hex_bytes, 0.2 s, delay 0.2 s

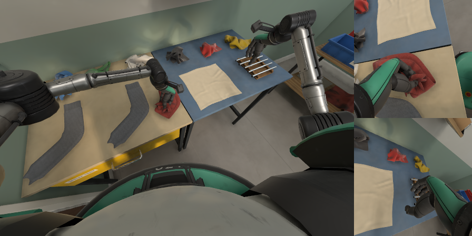R 361 371 530, 0 100 0, 12 0 99, 44, tips 16 17 124, 21 76 125, 4 76 125, -13 76 122, -28 78 109. L -52 508 338, -26 90 -35, -54 -44 -72, 2, tips 15 -39 125, 21 -55 126, 4 -57 125, -13 -54 122, -28 -55 109. Base. Head -8 57. Camera 1320, 1 88 47, 100 -1 0

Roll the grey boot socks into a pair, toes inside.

8008008008008008008A98008008008008008008008008008008008008008008008087E17EF8528017FDD2B8018288068077E580F8007D18068007D28008027CC800800800800800800
